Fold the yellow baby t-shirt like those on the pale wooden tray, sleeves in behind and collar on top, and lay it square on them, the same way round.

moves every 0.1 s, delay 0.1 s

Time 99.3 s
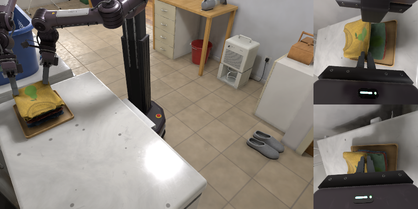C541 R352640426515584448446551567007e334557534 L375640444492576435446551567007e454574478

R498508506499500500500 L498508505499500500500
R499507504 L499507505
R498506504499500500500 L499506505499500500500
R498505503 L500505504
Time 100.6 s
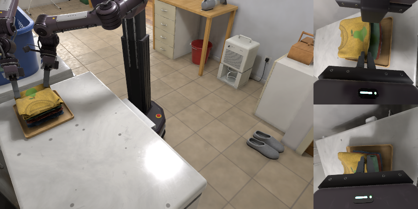C541 R350646429516583446446553566007e332560536 L373646448492575434446553566007e451577481

R499501503501500501500 L500501503501500501500
R499501503 L500501503
R500501502
hold
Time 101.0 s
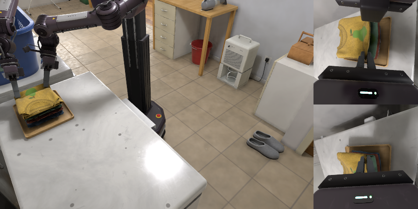C541 R349647430515584447446552566007e332560537 L372646448492575435446552566007e451577482

hold
R501500501500500500513 L501500501500500500513
hold
hold
hold
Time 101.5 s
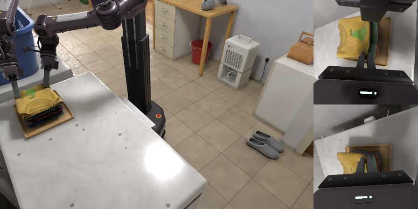C541 R349647430516583447446552566007e332560537 L372647448492575435446552566007e451577482

R501500501
hold
hold
hold
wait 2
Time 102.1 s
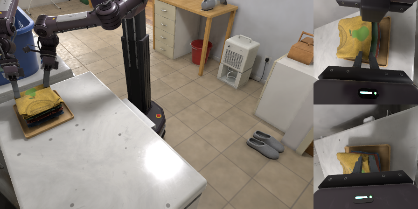C541 R349647430515584447446552567020e332560537 L372647449492575435446552566020e451577482

hold
hold
hold
hold
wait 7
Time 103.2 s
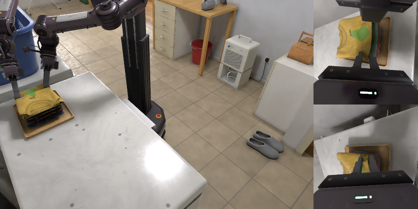C541 R349647430515584447446552566020e332560537 L372647449492575435446552566020e451577482

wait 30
R500499502501500501500 L501499503501500501500
R499499504502500502500 L499499504
R498499505502500502500 L499499505502500502500
R498499506502500502500 L498498506503500502500
R497499506502500502500 L498498506503500502500
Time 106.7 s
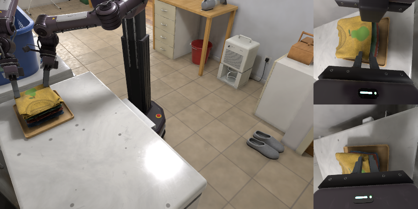C541 R348647431514585449445549567020e332559536 L371647450491576436445550567020e451577482

R497498506503500502500 L497498506502500502500
R497498507503500503500 L497498506503500503500
R497497506503500503500 L497498507503500503500
R497496507504500503500e504492495 L498497507503500503500
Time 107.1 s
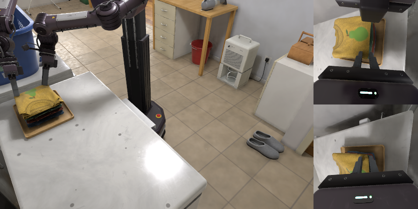C541 R346647433511587452444545569020e332558537 L369646452488579440444545569020e451577482

R497495506504500503500 L497496507504500503500
R497495506504500503500 L498495505504500503500
R498495506503500503500 L498495505503500503500
R498494505503500503500 L498494505503500503500
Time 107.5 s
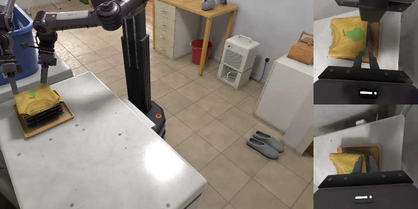C541 R344646436507590457442538572020e332555535 L367645454485581444442538572020e452578481

R498494505503500502500 L499493505503500503500
R499493504503500502500 L499493504503500502500
R499493503503500503500 L499493504503500502500
R500493503503500503500 L500493503503500502500
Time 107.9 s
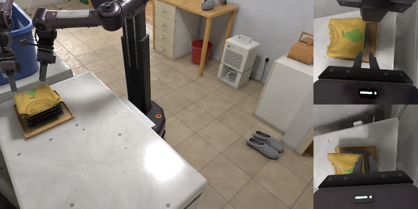C541 R343643437504592461441533573020e333552535 L366643456482583448440533573020e453577480

R500493503 L501493502502500502500
R500493502502500501500 L501494502501500502500
R500494503502500501500 L501495502501501501500
R501496502501500501500 L501496502
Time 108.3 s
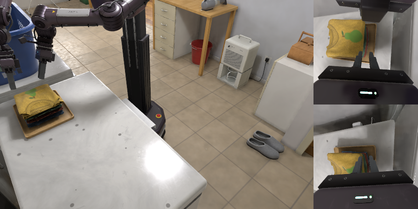C541 R342640438501594465440528574020e334550533 L365640457479584451440528574020e454577479

hold
hold
hold
R502496501500500500504 L503496501501499501504
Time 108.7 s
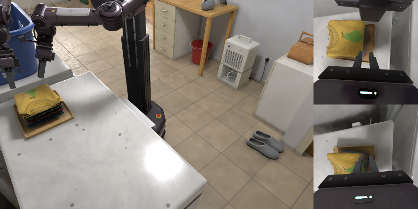C541 R342640439501594466440528575020e334550533 L365639457479585451440528575020e454577479

R502492502 L504492502502499501503
R502490502500500501500 L505490502
R502489503501500501505 L506489502501500500506
R503488504 L507488502502500500500
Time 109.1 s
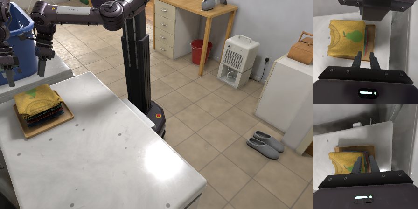C541 R342637439500594466439527575026e334549534 L366636458478585453439526575024e455576478

R503488505 L508487501502499500504
R503488506501500501500 L509487501502499500500e501488495
R504488506501500501507 L509486502502500500509e502479492
R504488506501500500500 L510485502503500500500e504473490
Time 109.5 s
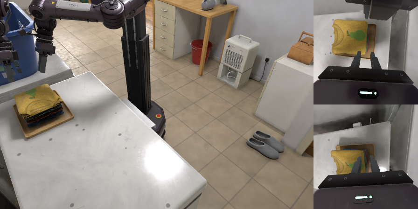C541 R343632441499594467439526575032e333546535 L369631458479587455439524575033e456574476

R504487507502501500510 L512485502503500500510e505470490
R505487508502502500500 L513485502503499500500e506471491
R505487510502503499510 L514485502504499500510e509476491
R505487511502503499500 L515485502505500500500e510480493
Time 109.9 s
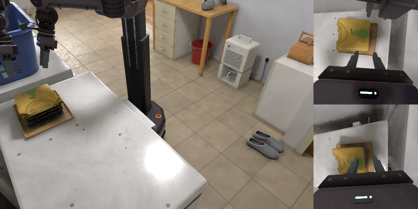C541 R344627444499595470441524577050e333544536 L374625458479589459438520576050e459561471

R505487512502503500510 L517484501505500500510e513481491
R506488514502503500500 L518484501504500500500e514482492
R505487515502504499510 L519484501504500500509e515483493
R505488516502504499500e498494506 L519485501505500500500e518484492
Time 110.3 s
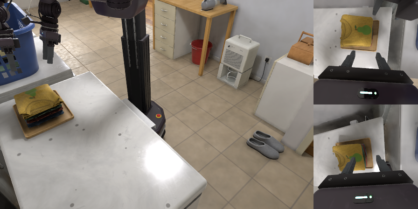C541 R346622449498596472445522580070e331541539 L381618459478591465438515577070e465553467

R506489518502503499509 L520485501505499500510e519486493
R506488517502503500500 L520485500504499501500e518484494
R506490519502503500508 L522487500504500500508e520484495
R506489518502503499500 L522486500504500500500e520483496
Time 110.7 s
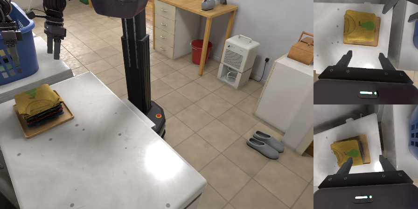C541 R348616457498597475450521584090e329538545 L390611459478593472438509578090e476543464

R506491519502503499508e498493508 L521486500504500500508e520482497
R505491519502503499500e499489508 L521487500503500500500e520482499
R505492519502502500507e500488508 L521488500503500500506e520483500
R506492518502502500500e500491507 L520489500503500500500e520485500
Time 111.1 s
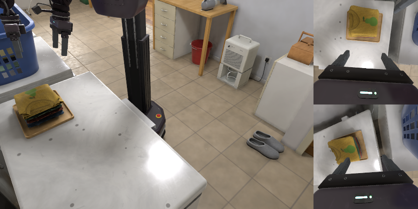C541 R350613464498597478454519587104e328535549 L398606458478594476438506578104e484537463

R505493516501502500505e500492507 L519490500503500500506e519485501
R505494515501502500500 L518491500503499500500e517484503
R504495514501502499500 L515492500503499500500e514484504
R503497508501501499500 L509495500
